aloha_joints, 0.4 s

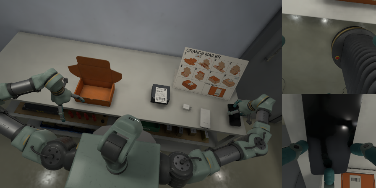R joints 74 71 -71 48 -114 87 67, 504 -686 862, 31 2 -95, 42 89 15, 62, tips 0 -45 146, 35 27 146, -24 14 144. L joints 117 76 -107 137 -115 112 -31, 313 338 949, 0 0 -100, 58 -81 0, 142, tips 0 83 146, 71 -41 146, -70 -40 146. Torso joints 302. Base. Camera -67 -37 1754, 55 -1 -84, 12 -99 9
[2.041, 1.335, -1.862, 2.391, -2.013, 1.957, -0.543, 1.00, 0.000, 0.083, 0.146, 0.071, -0.041, 0.146, -0.070, -0.040, 0.146, 1.287, 1.233, -1.232, 0.842, -1.987, 1.522, 1.163, 0.44, 0.000, -0.045, 0.146, 0.035, 0.027, 0.146, -0.024, 0.014, 0.144, 0.302, 0.000, 0.000, 0.000]

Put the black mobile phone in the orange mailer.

[2.017, 1.322, -1.845, 2.357, -2.020, 1.959, -0.371, 1.00, 0.000, 0.082, 0.146, 0.071, -0.041, 0.146, -0.071, -0.041, 0.146, 1.285, 1.288, -1.240, 1.063, -2.020, 1.546, 1.264, 0.33, 0.000, -0.035, 0.145, 0.026, 0.015, 0.143, -0.024, 0.014, 0.144, 0.302, 0.000, 0.000, 0.000]
